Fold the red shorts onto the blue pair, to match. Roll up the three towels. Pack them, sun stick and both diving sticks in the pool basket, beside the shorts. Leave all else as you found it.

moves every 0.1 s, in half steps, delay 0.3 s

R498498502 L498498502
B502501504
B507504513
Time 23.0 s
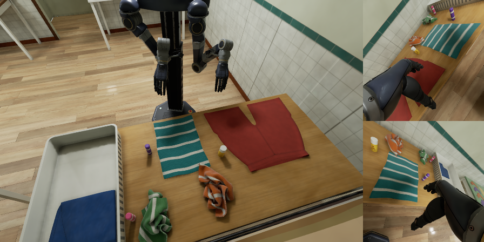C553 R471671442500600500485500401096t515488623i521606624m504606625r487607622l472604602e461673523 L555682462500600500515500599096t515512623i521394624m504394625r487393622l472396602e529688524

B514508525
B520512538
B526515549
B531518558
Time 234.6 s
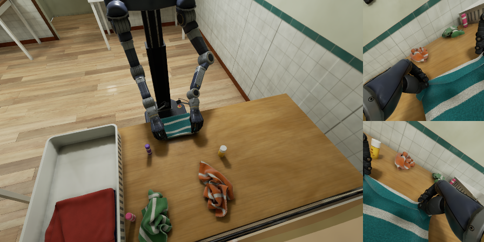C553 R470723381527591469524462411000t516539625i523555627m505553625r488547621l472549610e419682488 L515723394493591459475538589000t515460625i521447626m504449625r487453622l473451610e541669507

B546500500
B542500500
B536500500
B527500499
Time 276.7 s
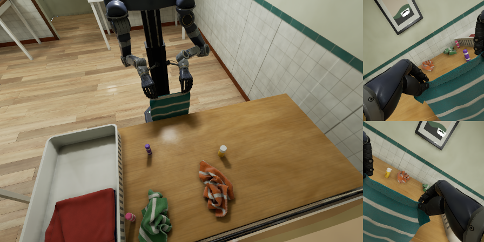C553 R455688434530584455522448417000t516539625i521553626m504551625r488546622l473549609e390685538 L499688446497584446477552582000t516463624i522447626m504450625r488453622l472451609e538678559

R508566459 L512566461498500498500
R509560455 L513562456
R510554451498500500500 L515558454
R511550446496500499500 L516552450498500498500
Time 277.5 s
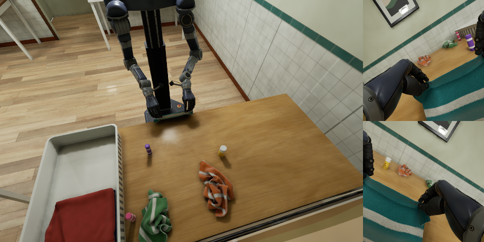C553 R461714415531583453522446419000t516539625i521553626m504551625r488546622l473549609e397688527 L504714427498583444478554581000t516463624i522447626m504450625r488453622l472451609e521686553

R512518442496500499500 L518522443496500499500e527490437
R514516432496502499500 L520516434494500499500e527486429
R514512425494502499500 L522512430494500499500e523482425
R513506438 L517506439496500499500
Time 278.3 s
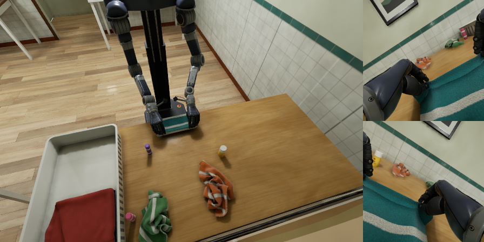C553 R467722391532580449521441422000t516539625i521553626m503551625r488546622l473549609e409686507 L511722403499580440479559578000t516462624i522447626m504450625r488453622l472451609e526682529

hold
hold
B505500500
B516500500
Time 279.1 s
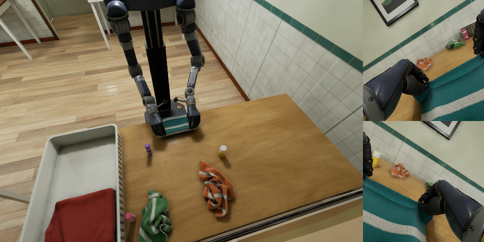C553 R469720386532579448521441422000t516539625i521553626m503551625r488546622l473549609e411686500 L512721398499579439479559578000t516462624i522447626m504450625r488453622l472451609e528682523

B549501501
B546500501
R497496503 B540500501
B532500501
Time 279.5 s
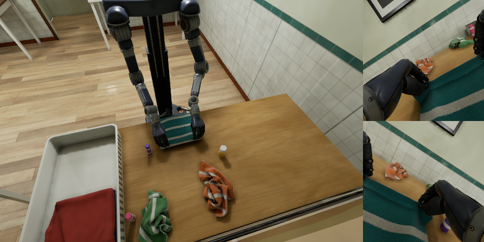C553 R475722365532579449522441422000t516539625i521553626m503551625r488546622l473549609e417686480 L519722377499580440479559578000t516462624i522447626m504450625r488453622l472451609e534682503

B523500501
B511500500
hold
hold
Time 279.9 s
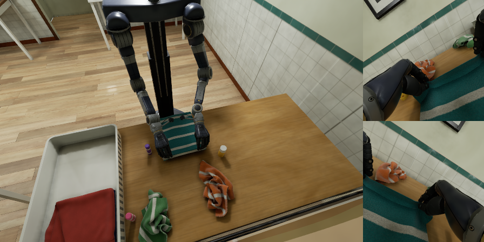C553 R480722351532580449522441422000t516539625i521553626m503551625r488546622l473549609e421686466 L523722363499580440478559578000t516462624i522447626m504450625r488453622l472451609e538682490

L501498504
hold
hold
hold
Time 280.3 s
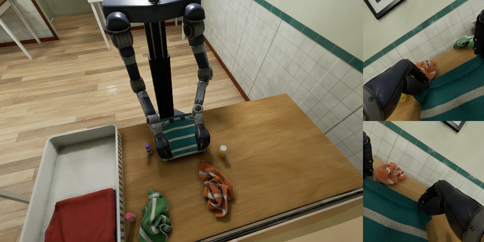C553 R479721352532579448522441423000t516539625i521553626m503551625r488546622l473549609e421686466 L523721364499579439479559578000t516462624i522447626m504450625r488453622l472451609e538682489

hold
hold
hold
R500498502 L500498502
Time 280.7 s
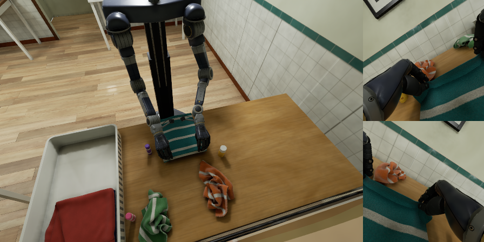C553 R480721350532579449522441422000t516539625i521553626m504551625r488546622l473549609e421686466 L523722363499580440479559578000t516462624i522447626m504450625r488453622l472451609e538682489

R500500500
R498500498494500499500 L500502500494500499500
R494508501489500496500 L497508503487500497500
R493514508489500496500 L495512507487500497500
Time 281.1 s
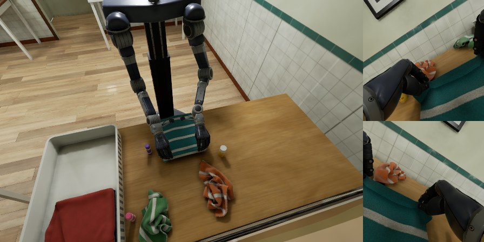C553 R480721351532579449522441422000t516539625i521553626m503551625r488546622l473549609e421686466 L523721363499580439478559578000t516462624i522447626m504450625r488453622l472451609e538682489

R494512510489500496500 L496512509489500496500e496502501
R496510509491500498500 L498510509491500498500e498500500
R494512510494502499500 L496510511
R494508511 L496508511498500498500
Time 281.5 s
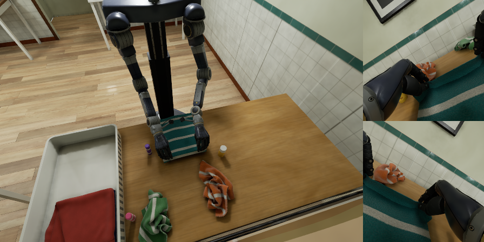C553 R479723351535574442520434428000t516539625i521553626m503551625r488546622l473549609e426686469 L523723363501574433480566572000t516462624i522447626m504450625r488453622l472451609e535683490

R497506513 L497506513
R497502513 L497504513
R495502513 L497502513
R495502513 L497502513
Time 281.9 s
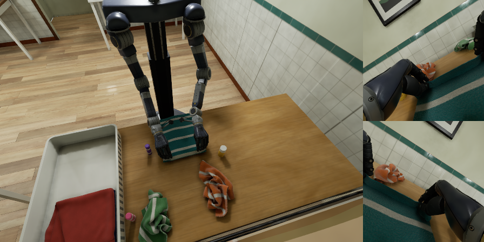C553 R478725353534572440519432429000t516539625i521553626m503551625r488546622l473549609e427686471 L522725365501572431481568571000t516462624i522447626m504450625r488453622l472451609e535683491

R495502513502500500500 L497502515502500502500
R497502513504500501500 L497502515507500503500
R497504513507500503500 L499502513506500501500
R496502511511498502500 L500502510511500502500
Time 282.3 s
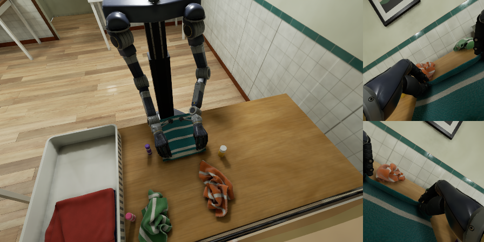C553 R478726356534573440519432429000t516539625i521553626m503551625r488546622l473549609e426687474 L521726368501573431480568571000t516462624i522447626m504450625r488453622l472451609e534684494

R498500509513498503500 L500502508515500503500
R495498503515502505500 L499498504515500503500
R497498503515502505500 L498496502513500505500
R499498504515500505500 L498496502513500505500
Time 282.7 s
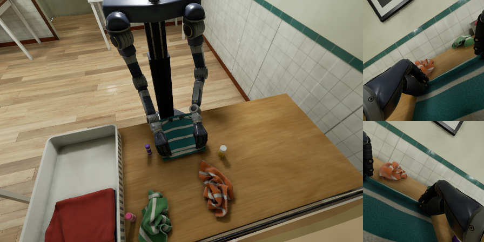C553 R477727358533577446521438424000t516539625i521553626m503551625r488546622l473549609e422687474 L521727370499578438479561576000t516462624i522447626m504450625r488453622l472451609e530686497

R499500504 L501498504
L501500504504500499500
hold
hold
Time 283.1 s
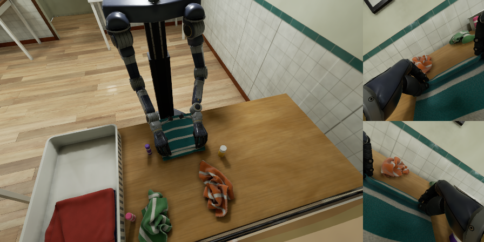C553 R477727359531583454522447418000t516539625i521553626m503551625r488546622l473549609e419687472 L520727371497583445477553581000t516462624i521447626m504450625r488453622l472451609e531685496

R498498500509500502500 L500496500507500503500
R498498500517500504500e487498478 L500496500515500505500
R498498502520500506500 L500500502522500506500
R497500503522500506500 L501500504522502506500
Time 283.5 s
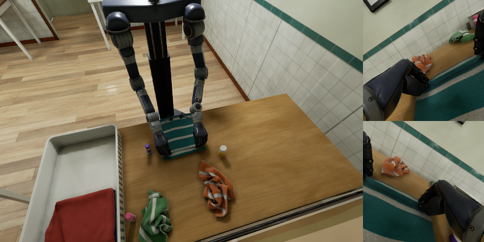C553 R477727359530585457523449417000t516539625i521553626m503551625r488546622l473549609e418687471 L520727371497585447477551583000t516462624i521447626m504450625r488453622l472451609e533685495

R498498502522500506500 L501500504522502506500
R498500502520500506500 L501500504519500504500
R498500502511500504500 L500498502513500501500
L498498502
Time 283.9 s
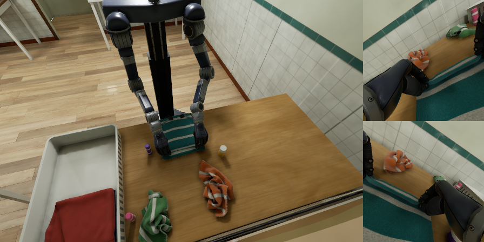C553 R477728360527592471525464410000t516539625i521553626m504551625r488546622l473549609e417687466 L520727372492592461475536590000t516463624i521448626m504450625r488453622l472451609e543680490

hold
hold
R498496502515500505500r500501500 L500496502515500505500t503470486
R498496502531500510500t502522490i499488494m501499497r499506501l498505501 L500496502528500508500t502479492i498512495m500502498r499495501l499495501
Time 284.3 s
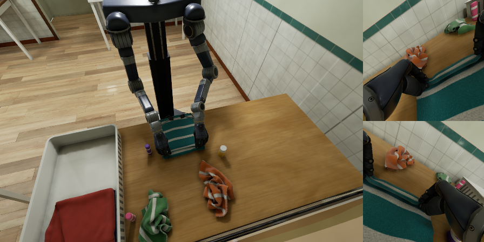C553 R477728360525594475525469408000t516539625i521553626m504551625r488546622l473549609e418686465 L520728372491594466475531592000t516463624i521448626m504450625r488453622l472451609e545678487

R498494500535500511500t500502498i500505500m500510500r499517502l498514501 L498496502535500509500t500498498i500494500m500490500r499487501l499486501
R498494502533500509500t499487500i500514499m500516501r500518500l499522500 L499494504535500509500t499511500i500485499m500484500r499479500l500479500
R497492505524500507500t499484500i500514499m500516501r501512499l501516499 L497490507526500507500t500514501i500485500r500484499l501486500
R498492509513500505500t499485501i500512499r501507499l501507499 L493490508513500503500t500514501i500487499m500489500r501490499l501494499
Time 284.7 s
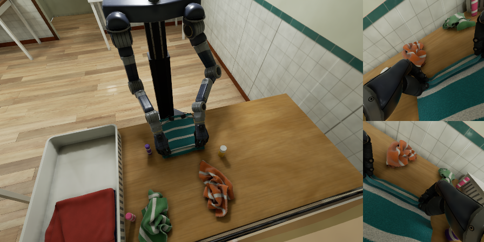C553 R476727361520598493526487404000t516540624i521556626m504554624r487554623l471555610e420685458 L520727373487598483474513596001t515462624i521446626m504447625r487448622l471445610e551672479

R498494511506500501500t500494500i500505500m500504500r500505500l501503499 L494494510504500501500t500506500i500495499l501496499
R498494509502500500500i500501500 L496494509t500501500m500497500
R496494509i500499500 L498496509i500501500
R498494509 L498496509
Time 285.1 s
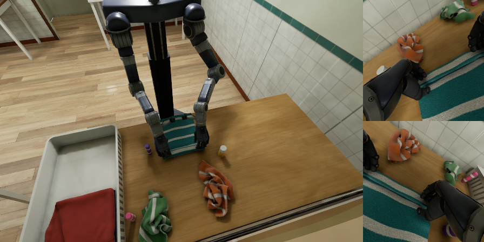C553 R476726363517599505527500404031t515524624i521570625m504569625r488568622l472570609e422683454 L519726374484598495473501596030t515476624i521430625m504431625r488431621l472431609e553669475

R499494506 L497494507e508494498
R499494504 L499492504e507492496
Le503496497
L498498502
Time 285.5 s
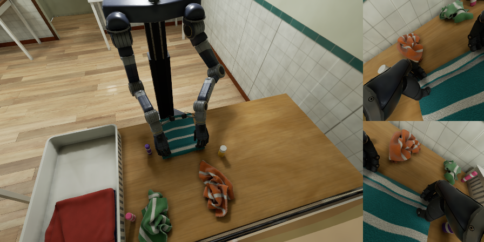C553 R476725364516599505526500404030t515524624i521569625m504570625r488569622l472572609e421684455 L519725376483598495473501596030t515476624i521431625m504431625r488430621l473428609e554669476

R498498502 L498498502
hold
hold
R504496483509500502500t500499500i500501500m500501500r500502500l500501500 L501496484511502502500t500501500i500498500m500499500r500498500l500499500
R508494463517500504500 L503496465520502506500
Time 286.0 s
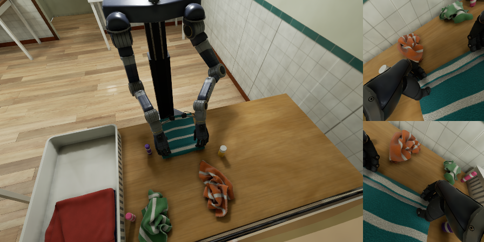C553 R475725364516599505526500404030t515524624i521569625m504570625r488569622l472572609e421684455 L519725376483598495473501596030t515476624i521431625m504431625r488430621l473428609e554669476

R511496457522500506500 L506498460524500507500r500499500
R508504463524500505500 L506504470524500507500
R504506481515500503500 L501506485515500505500
R500508498 L500508498
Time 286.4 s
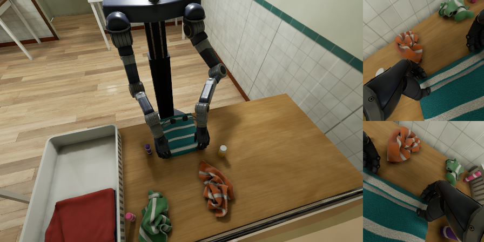C553 R477725358514598516526512404032t515523624i521570625m504570626r488571622l472573609e425678444 L520725370480598508474487596032t515476624i521429625m504430625r488429621l472427609e553662465

R499514506 L499514506
R499518504 L499518506
R498514502 L500514502
L500506500
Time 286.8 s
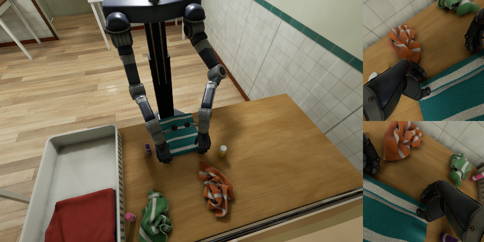C553 R478727356512597523526519405032t515523624i521570625m504570626r488571622l472573609e427675439 L520727369478596514475480595032t515476624i521429625m504430625r488429621l472427609e550660461

hold
hold
hold
hold
